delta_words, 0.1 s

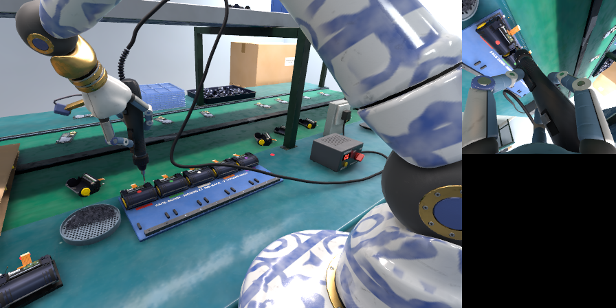R -218 210 544, 20 82 54, 22 -57 79, 40, tips 0 -36 145, 20 13 146, -20 13 146. Base. Camera 399, 1 44 90, 100 -3 0

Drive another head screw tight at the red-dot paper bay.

R right 1 up 4 tipaway 0 close 15t500504500i487493494m515494493 B500500500
